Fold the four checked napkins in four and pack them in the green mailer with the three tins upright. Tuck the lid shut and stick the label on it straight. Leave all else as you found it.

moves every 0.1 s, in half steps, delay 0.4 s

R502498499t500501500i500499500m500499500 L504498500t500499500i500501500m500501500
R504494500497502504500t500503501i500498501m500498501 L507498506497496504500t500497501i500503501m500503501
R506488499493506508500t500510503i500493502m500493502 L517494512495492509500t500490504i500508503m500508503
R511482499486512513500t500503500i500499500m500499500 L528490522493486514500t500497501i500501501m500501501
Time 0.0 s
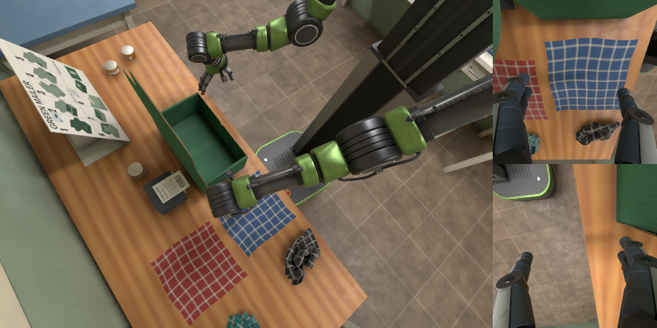C570 R493707411500600500414500449126t500425646i512574647m488574647e560624409 L517695284500600500586500551126t500575645i512426647m488426647e577603297

R513476498484516517500t500511503i500491502m500491502 L537486527492482520500t500488503i500509502m500509502
R515472499481518520500t500499498i500500499m500500499 L544484532491478522500t500502497i500500498m500500498
R514470498478518524500t500500499i500498499m500498499 L546484536488476526500t500501497i500501498m500501498
R516468497476520525500t500498497i500500498m500500498 L547484538488474526500t500502497i500499498m500499498
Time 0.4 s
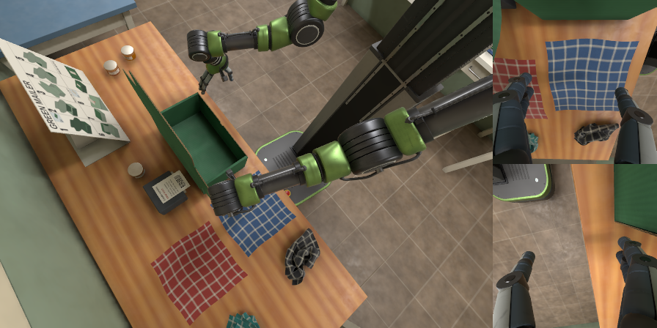C570 R494706411497600497413496452121t500432647i512569648m488569648e564625410 L519695285497600498584504554121t500569648i512431648m488431648e584609300

R515468495474520525500t500502499i500498499m500498499 L547484538486474527500t500498499i500502499m500502499
R516468492474522525500t500503499i500497499m500497499 L545482539486474527500t500495500i500504500m500504500
R516468492475522527500t500504500i500496500m500496500 L543482539487472528500t500495500i500504500m500504500
R517468490476526520500t500504500i500496500m500496500 L540482538491470524500t500495500i500504500m500504500
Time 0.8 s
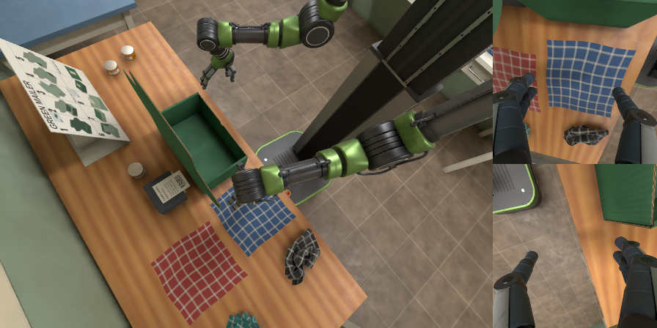C570 R496701410483598486410479463117t500433646i512567647m488567647e574627411 L525692291484598490575519564118t500568646i512433647m488433647e604620307

R517468485479530508500t500505500i500495500m500495500 L539480539500466520500t500496500i500504500m500504500
R517466479481534498500t500505500i500495500m500495500 L534480539509464514500t500496500i500504500m500504500
R518466472481536493500t500505500i500495500m500495500 L533478542512460512500t500496500i500504500m500504500
R521466466480538492500t500505500i500495500m500495500 L529478544514460511500t500496500i500504500m500504500
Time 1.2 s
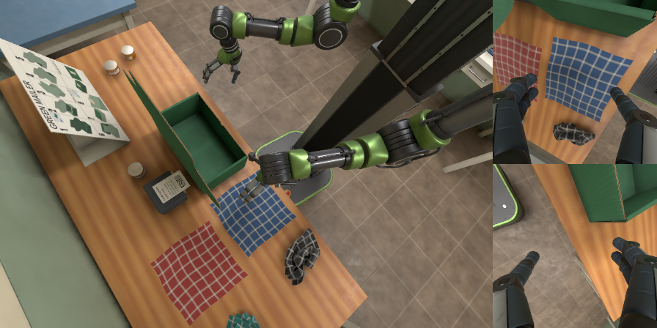C570 R498696409467591475410462479109t500437646i512562647m488562647e585627410 L532690297472594479560534573108t500562646i512437647m488437647e622626312

R524466462480540492500t500505500i500495500m500495500 L529478548514458511500t500499500i500501500m500501500
R528464460480540490500t500505500i500495500m500495500 L528476549516458510500t500490501i500507501m500507501
R529466459480540490500t500505500i500495500m500495500 L527476547516458510500t500496500i500504500m500504500
R529466458480540490500t500505500i500495500m500495500 L524478546514458511500t500496500i500504500m500504500
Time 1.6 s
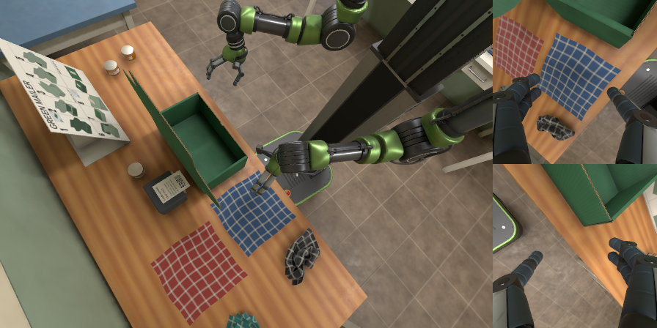C570 R500691405464589473407463502097t500443646i512557647m488557647e589627410 L537686304470593477539534585099t500558646i512442647m488442647e633627315

R529470458480540490500t500505500i500495500m500495500 L521480543514458511500t500499499i500503499m500503499
R525472459480538492500t500505500i500495500m500495500 L517482541513460509500t500498500i500504500m500504500
R524476462480538492500t500505500i500495500m500495500 L514482535513460509500t500497500i500502500m500502500
R522480463484538490500t500504500i500495500m500495500 L510484531514462507500t500488500i500508500m500508500
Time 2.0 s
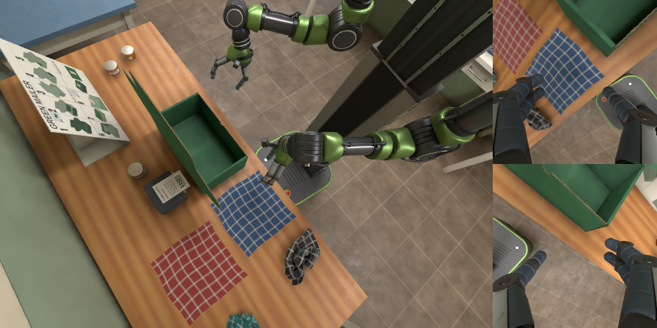C570 R504685398462588472409470527085t500449646i512551647m488551647e595626409 L541682311470593478515528595088t500552646i512447647m488447647e641627316

R522482463490538485500t500507500i500495500m500495500 L508486527514464502500t500498500i500503500m500503500
R520482464498538481500t500515498i500489499m500489499 L505486524514464498500t500495500i500504500m500504500
R521484466500538478500t500504500i500497500m500497500 L504488522515464495500t500503500i500501500m500501500
R521486466502538477500t500509499i500492500m500492500 L503488521517464494500
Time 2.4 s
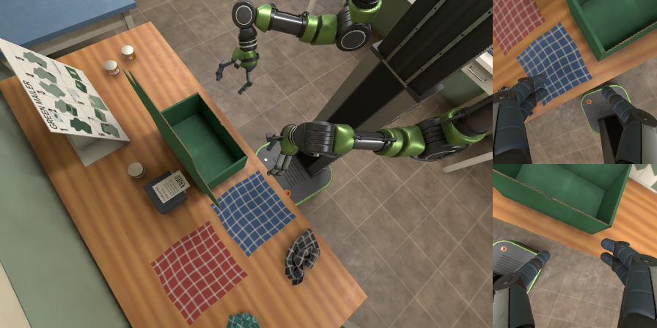C570 R508681391461587471416479550074t500454646i512545647m488545647e601625409 L544679318471593477491521597080t500548646i512451647m488451647e648626316

R521486466501538475500t500497501i500499501m500499501 L503490521517464494500t500501500i500501500m500501500
R521486466501538475500t500497500i500500501m500500501 L502490519516464492500
R520486466501540475500t500497501i500499500m500499500 L502490519514464493500
R520488466502538477500t500499500i500500499m500500499 L501490517514464493500t500498500i500502500m500502500
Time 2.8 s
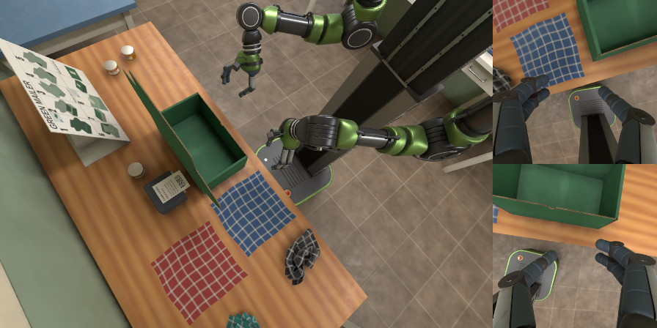C570 R511678385466592479427488568058t500463645i512539646m488539646e604624411 L544678322477595480471513595075t500546646i512454647m488454647e648626316

R518490467502538477500t500501500i500499499m500499499 L501490517515466495500t500493500i500505500m500505500
R517490470503536479500t500503500i500498500m500498500 L501490515515468495500t500497500i500502500m500502500
R516490473501534479500t500506499i500495500m500495500 L501492515514470496500t500491499i500507500m500507500
R515490475502530481500t500503500i500498500m500498500 L500492513511472495500t500501500i500501500m500501500
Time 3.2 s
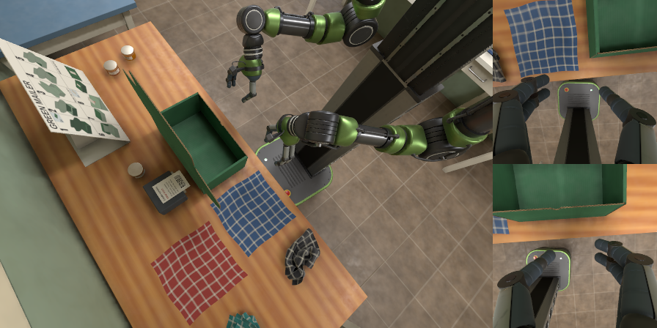C570 R515677380476596487443496582058t500462646i512537647m488537647e604624414 L545676325485598485453506588074t500546646i512455647m488455647e648626315

R514492478500528482500t500508498i500493499m500493499 L501494511509476496500t500501500i500501500m500501500
R511494481499524485500t500501500i500499500m500499500 L500494509509480496500
R510494484501520488500t500499501 L502496508508482498500
R508496489500512491500 L503496505505488497500
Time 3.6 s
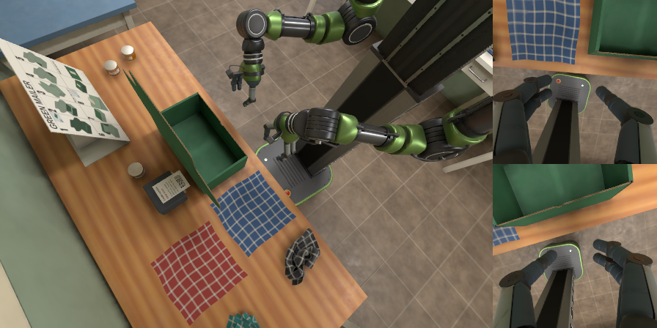C570 R517675375485599493460501592051t500466645i512534646m488534646e602625416 L545675327490599490438501578062t500539645i512460647m488460647e647626315

R506496493500506496500
hold
hold
hold
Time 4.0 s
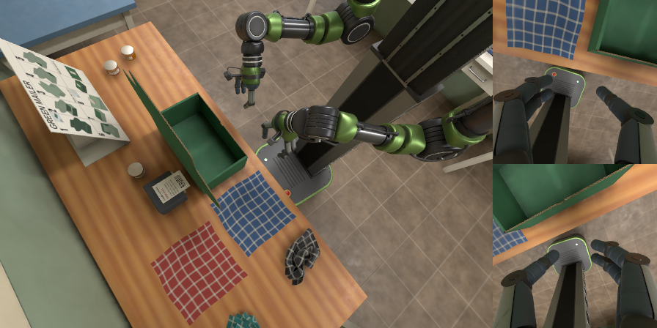C570 R519674372492600495472503596049t500466646i512532646m488532646e601625416 L545674329493600494429499571065t500542646i512459647m488459647e647626315

hold
hold
R504498503
L504498503
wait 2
R503500501 L503500501
hold
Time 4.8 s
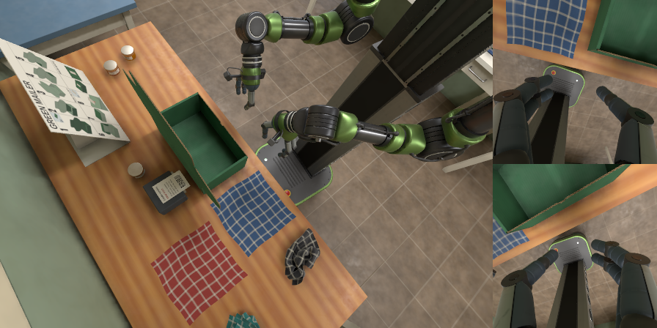C570 R519674372493600495473503596050t500466646i512532646m488532646e601625416 L545674329493600495429499570066t500542646i512459647m488459647e647626315

hold
B500501500
B501508502
B503521506
B505535511
B506546514
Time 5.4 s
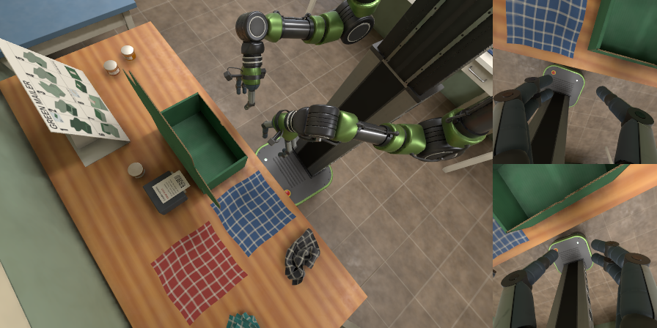C570 R519674372493600495473503596050t500466646i512532646m488532646e601625416 L545674329493600494429499570066t500542646i512459647m488459647e647626315

B507555516
B507560518
B507561518
L500498504 B507557517
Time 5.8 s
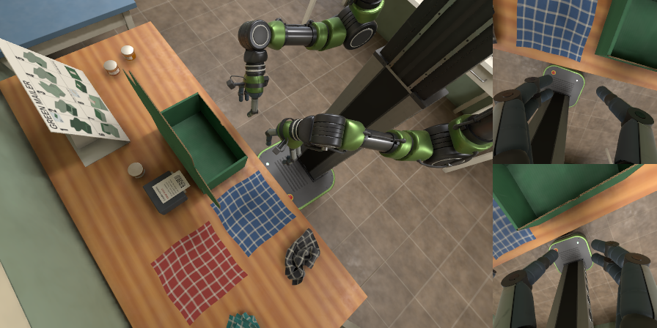C570 R524674358494600494470504595050t500466646i512532646m488532646e605625404 L551674316494600494427500568066t500542646i512459647m488459647e654626304

B506551515
B505541513
B504529509
B502515505
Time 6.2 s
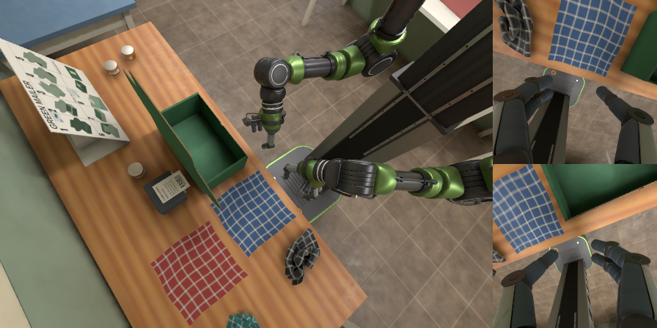C570 R536674328494600494465503594050t500466646i512532646m488532646e614625379 L565674287494600494424499565066t500542646i512459647m488459647e667626282

hold
hold
hold
hold
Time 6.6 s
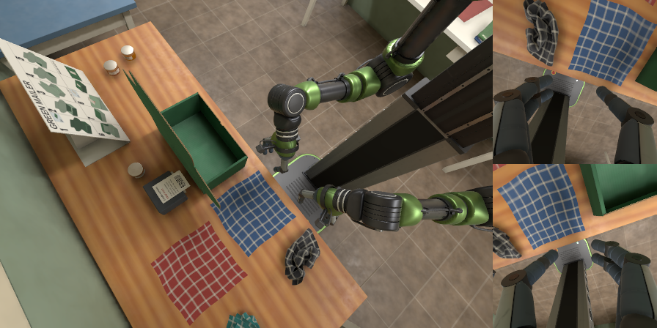C570 R543674313494600494463503593050t500466646i512532646m488532646e619625366 L573674273494600494422499562066t500542646i512459647m488459647e675626271

hold
hold
hold
hold
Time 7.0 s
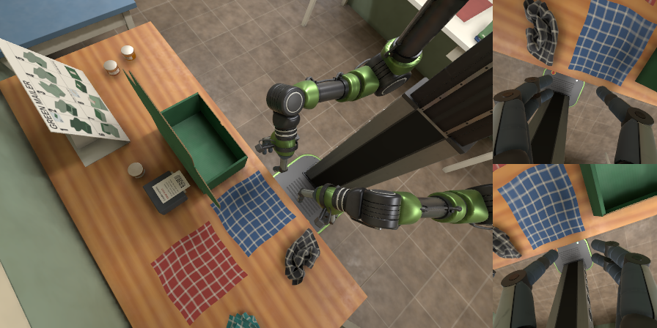C570 R542674315494600494463504593050t500466646i512532646m488532646e619625367 L572674275494600494422500562066t500542646i512459647m488459647e675626271

hold
hold
R501504502 L501502502
R503514501e500514500 L503514501e500514500
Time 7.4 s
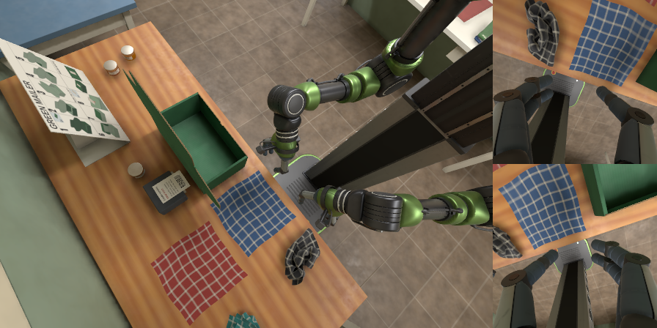C570 R543674314494600494463503593050t500466646i512532646m488532646e619625367 L573674273494600494422499562066t500542646i512459647m488459647e675626271

R502528499e500532500 L502530499e500532500
R502546499e500548500 L502546499e500548500
R503558501e500554500 L502560499e500554500
R503566501e500554500 L503564501e502554499
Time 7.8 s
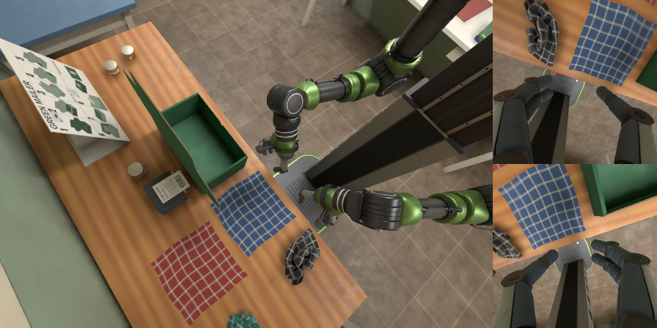C570 R542675314494600494463503593050t500466646i512532646m488532646e619625367 L572675274494600494422499562066t500542646i512459647m488459647e675627271

R503562501e500554500 L503562501e502554499
R503556501e500554500 L503556501e500554500
R503550501e500554500 L503552501e500554500
R503552501e500554500 L503552501e500554500
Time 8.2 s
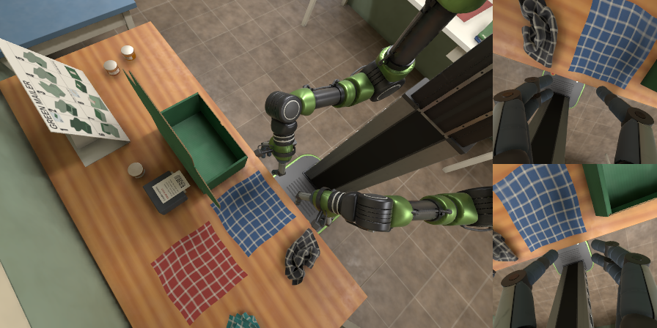C570 R542684314494600494463503593050t500466646i512532646m488532646e619633367 L572684274494600494422499562066t500542646i512459647m488459647e675635271

R501552502e500554500 L501550502e500554500
R501554502e500554500 L501552502e500554500
R500552500e500554500 L500552500e500554500
R502550499e500554500 L502552499e500554500
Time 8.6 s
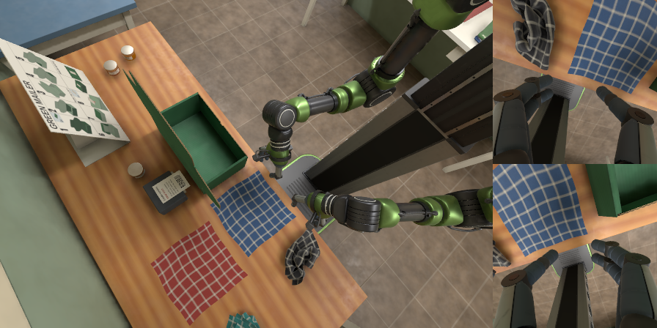C570 R543693314494600494463503593050t500466646i512532646m488532646e619642367 L573693274494600494422499562066t500542646i512459647m488459647e676644271

R502542499e500554500 L502544499e500554500
R503528501e500544500 L503530501e500544500
R503514501
hold
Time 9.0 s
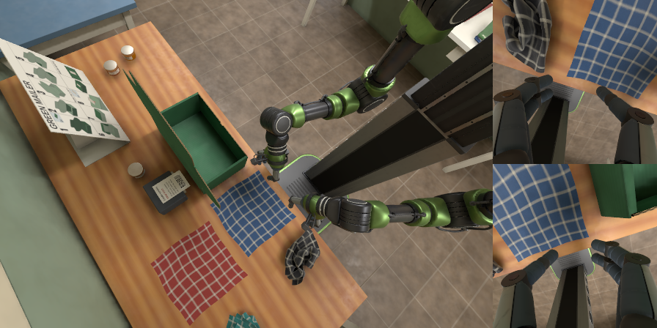C570 R542702314494600494463503593050t500466646i512532646m488532646e619651367 L572702274494600494422499562066t500542646i512459647m488459647e676653271

hold
hold
R502512499502500499500t500501499 L499512503502500499500t500498500i500502500m500502500
R501526497 L495524504t500492499i500506499m500506499
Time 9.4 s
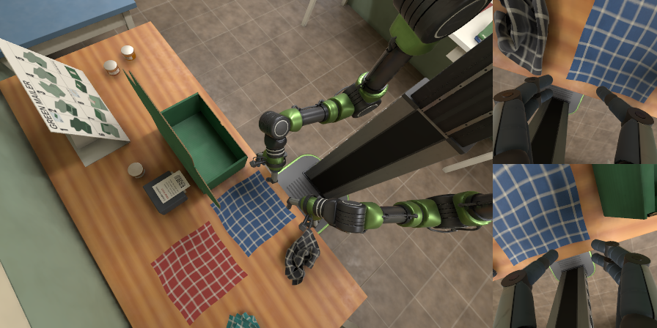C570 R542706314494600494463503593050t500466646i512532646m488532646e619657367 L573706274494600494422499562066t500542646i512459647m488459647e675658271

R499540494503500496500t500504499i500497500m500497500 L491540509503500496500t500498500i500502500m500502500
R499548494505500496500t500502500 L490548511505500496500t500488498i500509499m500509499
R498554492506500495500t500505500i500496500m500496500 L488556512506500495500t500497500i500503500m500503500
R498556492506500495500t500501500i500498500m500498500 L486558513506500495500t500494500i500504500m500504500
R500556491505500496500t500504500i500497500m500497500 L488556512506500495500t500486497i500512498m500512498
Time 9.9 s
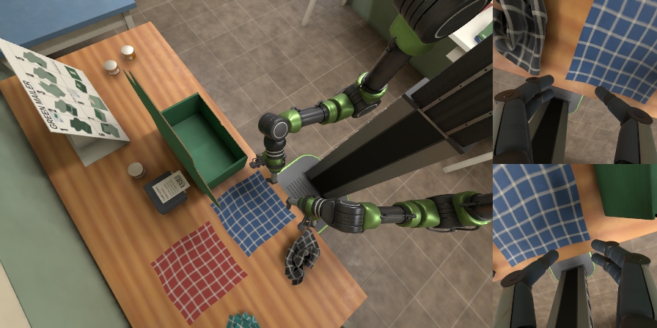C570 R542709314495600495463503593048t500467645i512532646m488532646e618657367 L572709274495600495422499562057t500537645i512463646m488463646e674658271

R501554493505500496500t500501500i500499500m500499500 L490554511505500496500t500496501i500505501m500505501
R500548496503500496500t500503500i500498500m500498500 L494546510i500504501m500504501
R501540497t500499500i500500501m500500501 L494538507502500499500t500500501i500501501m500501501
R502530499 L497530504t500502500i500500501m500500501
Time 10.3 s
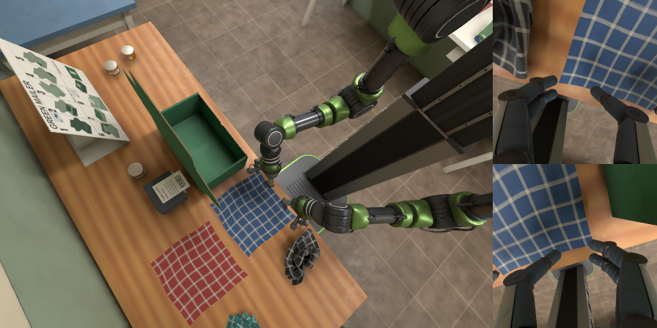C570 R542719312498600498463501593041t500471645i512529646m488529646e615657366 L569719277498600498422500562044t500529645i512468646m488468646e670659271

R502522499 L501524502t500502500i500500499m500499500
R502516499500500500500 L501518502i500499500m500499500
R502514499i500500499m500500499 L503514501
R502510499 L500510500
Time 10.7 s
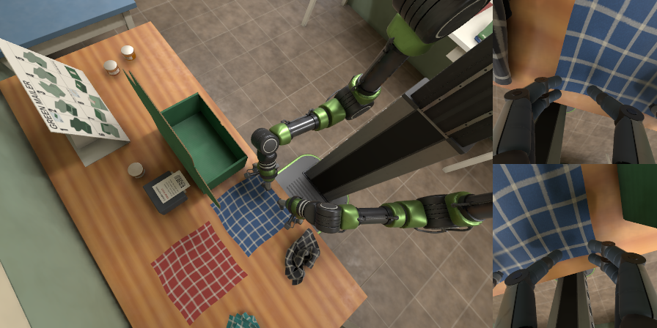C570 R542726312500600500463500593039t500472645i512528647m488528647e613658365 L568726278500600500422500562037t500526645i512473647m488473647e668659271

R503510501 L502510499
Lm500501500
Rt500502500i500499500m500498500
Rt500505500i500496500m500496500
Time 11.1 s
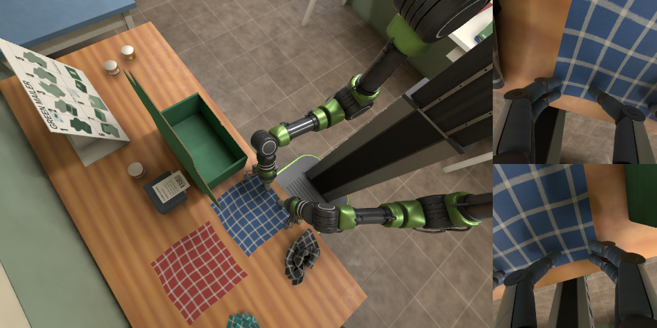C570 R542728311500600500463500593040t500471645i512528646m488528646e612658365 L568728278500600500422500562040t500529645i512472647m488472646e667659271

Rt500509498i500493499m500493499
Rt500510498i500492499m500492499
R501508502t500507499i500495500m500495500 Lm500501501
Rt500502500
Rt500500501
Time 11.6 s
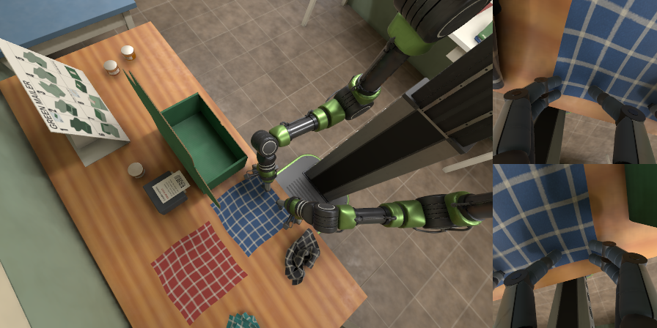C570 R542728311499600500463500593037t500473645i512527646m488527646e612658365 L568728278500600500422500562040t500529645i512472646m488472646e667659271

Rt500499501i500501501m500501501
Lt500500501
R500506500t500498501 L502506499t500499501i500501501m500502501
R502504499 L501506502t500495499i500504499m500504499
Rt500497501m500502501 Lt500487496i500510498m500510498
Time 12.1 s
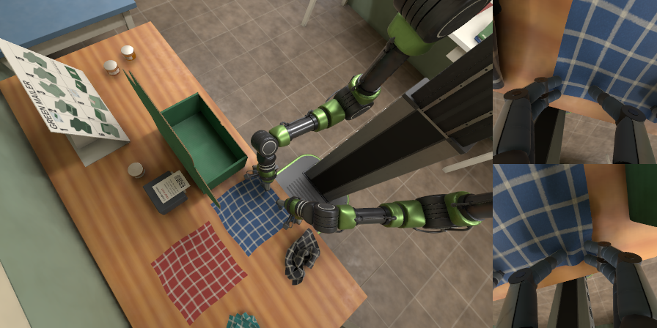C570 R542728311499600500463500593025t500479644i512521645m488521645e612658365 L568728278500600500422500562040t500529646i512472646m488472646e667659271

R503504496i500502501 L499508503t500478492i500517495m500517495
R503506496t500499501i500501501m500500501 L499506503t500475490i500520494m500519494
R504506494t500502500i500499500m500499500 L497502504t500480491i500518494m500517494
Rt500508498i500493499m500493499 L495500504t500491498i500510498m500510498
R505506496t500517493i500486496m500486496 Lt500516509i500488506m500489506
R505504496t500524489i500480493m500480493 L496498502t500516509i500489506m500490506
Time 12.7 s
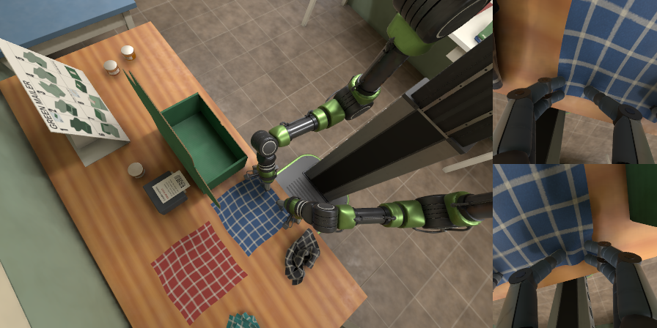C570 R542728311500600500463500593027t500478644i512522646m488522646e612658365 L568729278500600500422500562013t500513641i512484644m488484643e667659271

R505504496t500522489i500481493m500481493 L497498504t500514507
R505500496t500513495i500487496m500488496 L499502503t500504503i500496503m500495503
R503498496t500509497i500491498 L500504504t500500501i500500501m500499501
R502498495 L500504504t500492497i500506498m500505498
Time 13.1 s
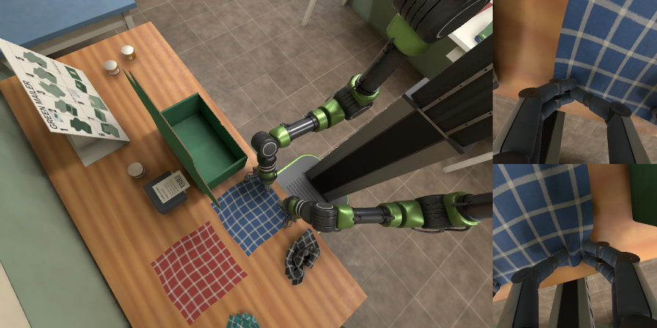C570 R542729310500600500463500593007t500489641i512514644m488513644e612658365 L567729279500600500422500562001t500509641i512491643m488490643e666659271

R502500495t500510496i500490497m500488496 L498506505t500484493i500513495m500513496
R504500494t500511495 L497504504t500481490i500516493m500516494
Rt500515492i500486493m500484493 L497502504t500481489i500517493m500517493
R505502496t500516491i500485492m500483492 L497500504t500487493
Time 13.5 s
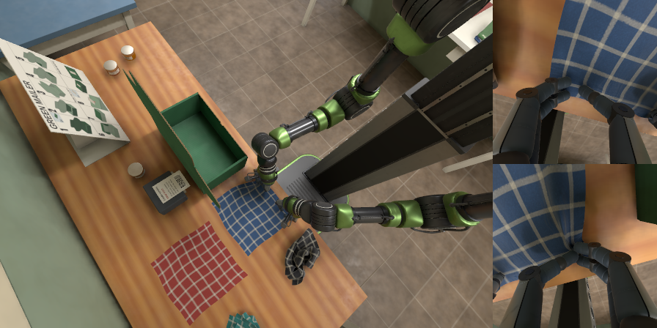C570 R543729309500600500463500593000t500496639i512507643m488509643e612658365 L566728279499600500422500562010t500514644i512487646m488486646e665659271

R505502496t500517490i500485492m500482492 L498498505t500508507i500496504m500496504
R505502496i500485492 L498498505t500508507i500497504m500496504
Lt500506506m500498504
Ri500485492 L501502502t500500502i500501502m500500502
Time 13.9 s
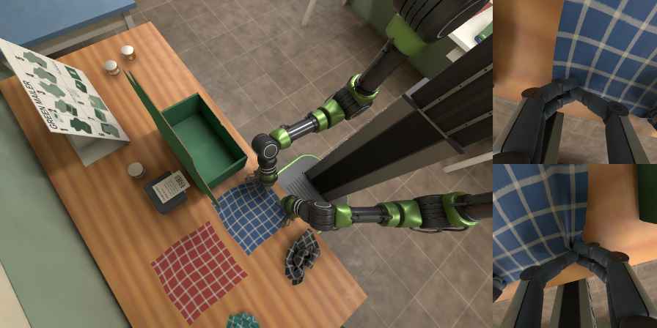C570 R543729308500600500463500593000t500497640i512506643m488508644e612658365 L566729280500600500422500562000t500501638i512497642m488497642e665659271

R502502499 Lt500498501i500503501m500502501
Lt500497501i500504501m500503501
Li500504500m500504500
Lt500496500m500505500
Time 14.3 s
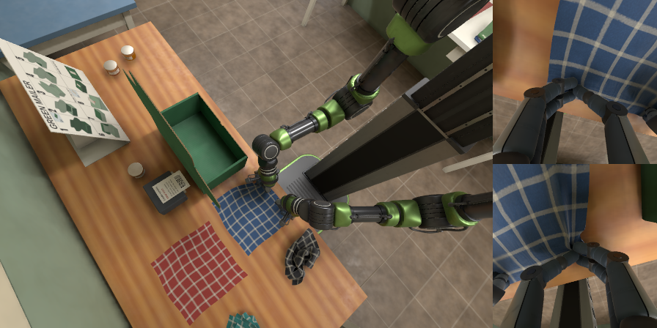C570 R543729308500600500463500593000t500497639i512506643m488508644e611658365 L565728280499600500422500562000t500506644i512495646m488495646e664659271

Lt500489494i500510495m500509496
Lt500478487i500519490m500518491
Lt500470478i500526484m500524485
Lt500472480i500525485
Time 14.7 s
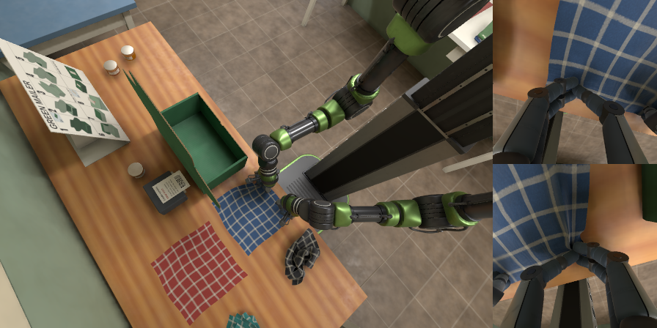C570 R543729308500600500463500593000t500497639i512506643m488508644e611658365 L565728280499600500422500562000t500504646i512496647m488496647e664659271

Lt500474482i500523486m500522487
Lt500479485i500518489m500518489
Lt500482487i500515491m500515491
hold
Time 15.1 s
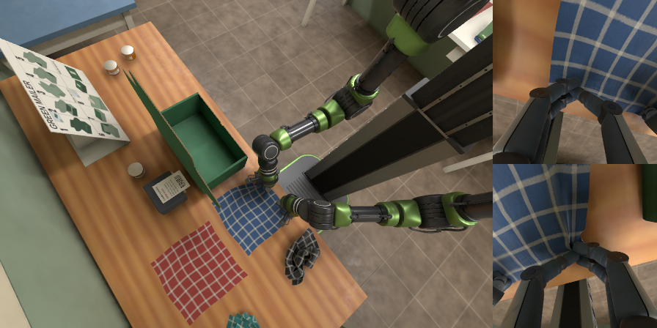C570 R543729308500600500463500593000t500497639i512506643m488508644e611658365 L565729280500600500422500562000t500497641i512503644m488502644e664659271

hold
Lt500512506i500490504m500491504
hold
Lt500486491i500511493m500511494
Lt500479485i500517490m500517490
L502494499t500484489i500513493m500513493
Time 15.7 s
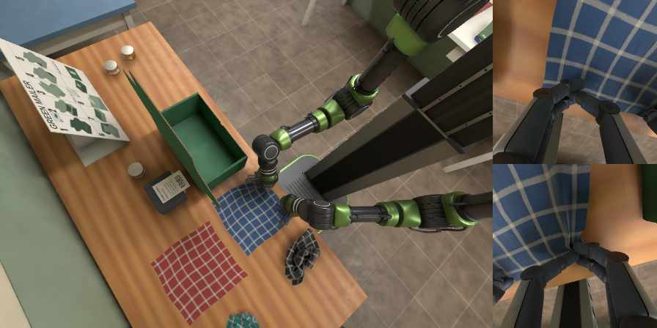C570 R543729308500600500463500593000t500497639i512506643m488508644e611658365 L565729280500600500422500562000t500495641i512505643m488504643e664659271

L502488499t500496498i500503499m500503499
L502482499t500515504i500486503m500487503
L503480501t500514505i500489504m500490504
L503484501t500518505i500483504m500484504
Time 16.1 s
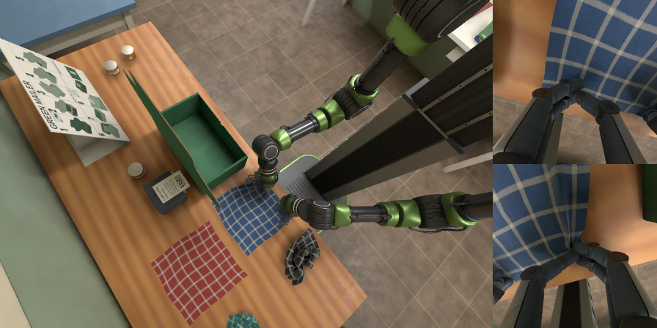C570 R543729308500600500463500593000t500497639i512506643m488508644e611658365 L565729280500600500422500562000t500494640i512506643m488505643e664659271

Lt500518505i500482504m500483504
Lt500518505i500481505m500483504
hold
Lt500519506m500484506
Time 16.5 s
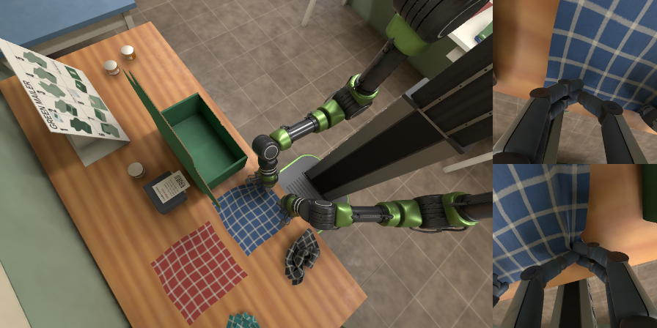C570 R543729308500600500463500593000t500497639i512506643m488508644e611658365 L565726280500600500422500562000t500498641i512504642m488502643e665659271

Li500482507m500483506
Lt500520506
Li500481507
Lm500482506
Lt500520507i500480508m500482507
Li500480507m500481507
hold
Lm500495501
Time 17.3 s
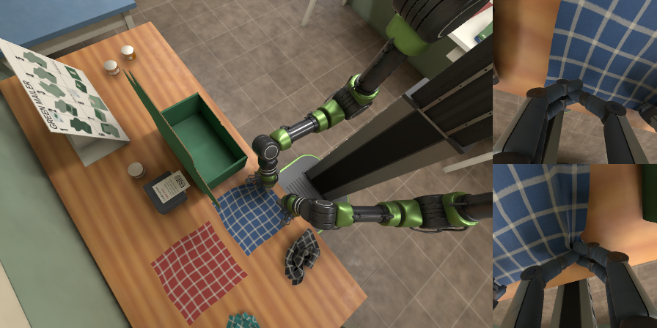C570 R543729308500600500463500593000t500497639i512506643m488508644e611658365 L565726280500600500422500562000t500499638i512503640m488501641e665659271

Lt500504500i500496500m500497500
L502500499t500502500
Lt500503501i500497500m500497500
L504500498i500497500
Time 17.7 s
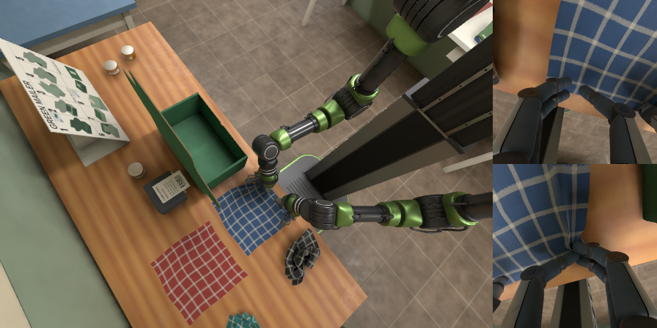C570 R543729308500600500463500593000t500497639i512506643m488508644e611658365 L565726280500600500422500562017t500517645i512484647m488483648e665659271

L504498498t500503500m500497499
L505498497t500503500i500497500m500497500
Lt500501500i500499500m500499500
L504500498t500504500i500496500m500496500
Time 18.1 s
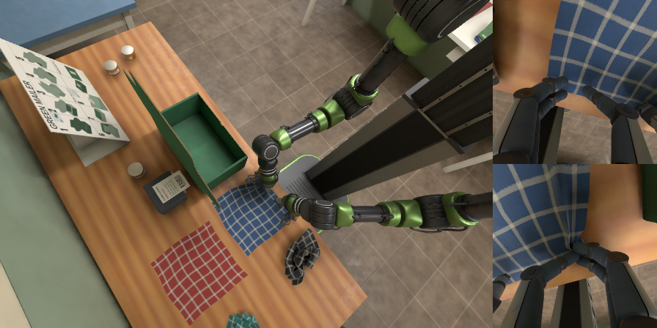C570 R543729308500600500463500593000t500497639i512506643m488508644e611658365 L565726280500600500422500562023t500520645i512481647m488481648e665659271

L503500496t500501500i500499499m500499499
L505500496t500505500i500495499m500495499
Lt500501500i500499499m500499499
L505498497t500506500i500493500m500493500
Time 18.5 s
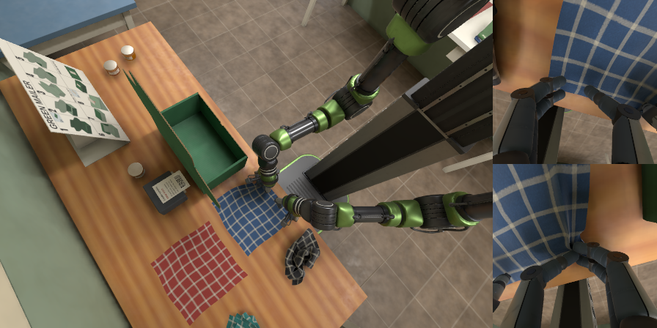C570 R543729308500600500463500593000t500497639i512506643m488508644e611658365 L566726280500600500422500562028t500523645i512478647m488478647e665659271

Lt500502500i500498500m500498500
L504498498t500507500i500493500m500493500
L504500498t500502500i500498500m500498500
L503500496t500507500i500492500m500492500
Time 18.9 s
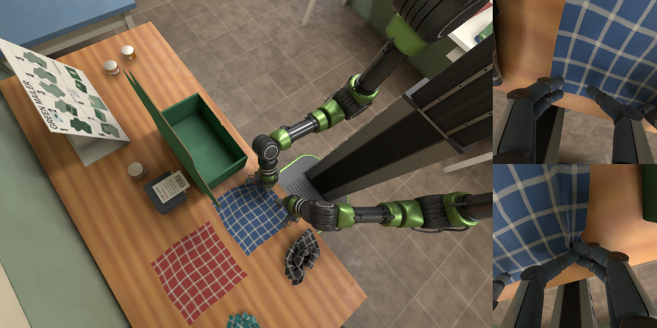C570 R543729308500600500463500593000t500497639i512506643m488508644e611658365 L566726279500600500422500562034t500526645i512475646m488475646e666659271

L504500498
L504500498i500495500m500495500
hold
hold
